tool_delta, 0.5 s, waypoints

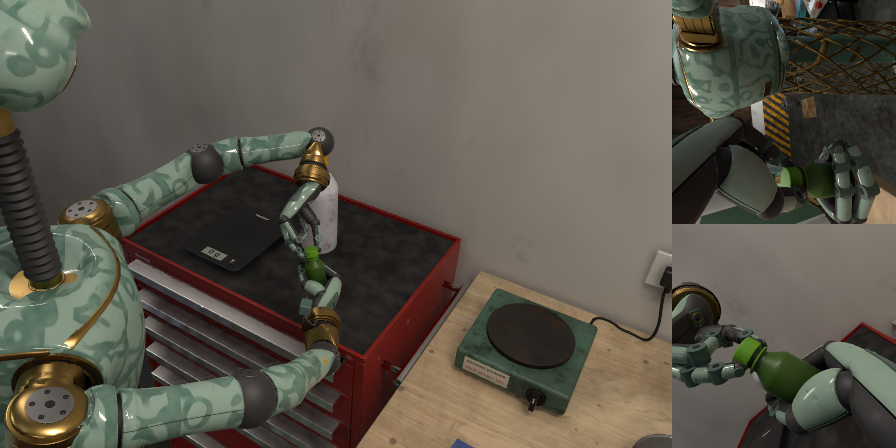R -46 697 844, -64 -10 76, 77 0 64, 0, tips 12 35 102, 19 41 103, 4 41 103. L -35 646 827, 40 73 -55, 80 2 60, 9, tips 12 -25 104, 13 -54 105, 5 -37 52. Camera 867, 1 58 81, 100 -2 0

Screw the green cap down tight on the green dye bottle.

R500500510500500500500t505524487i497482489m500493496 L500500501500500500491t502488497i502513496m500500500
